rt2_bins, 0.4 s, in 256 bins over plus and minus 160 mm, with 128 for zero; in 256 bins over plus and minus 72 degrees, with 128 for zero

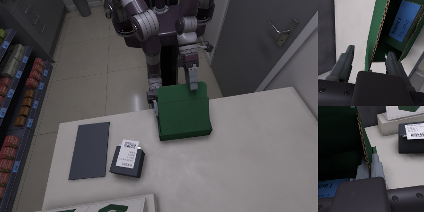R 511 -92 958, 99 -2 -11, -2 -100 0, 6. L 465 58 1088, 68 1 -74, -74 -1 -68, 60. Base. Camera 839 -76 1605, -50 -1 -87, 12 99 -9

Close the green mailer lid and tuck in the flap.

0 128 128 128 128 128 128 255 109 127 148 128 128 128 80 128 128 128
